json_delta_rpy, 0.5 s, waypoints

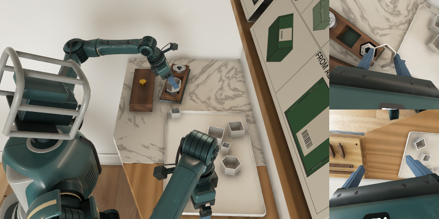R 370 -300 247, 0 0 -100, 0 100 0, 110. L 523 375 121, 50 -4 -87, -4 -100 2, 53. Base. Camera 162 -763 986, 21 73 -65, 96 -27 0

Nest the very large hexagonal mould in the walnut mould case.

{"right": {"position": {"x": -0.1, "y": 0.0, "z": 0.2}}, "left": {"position": {"x": 10.8, "y": 49.4, "z": -20.1}, "rotation": {"roll": 0.4, "pitch": 0.0, "yaw": 4.8}, "grip": 0.41}}
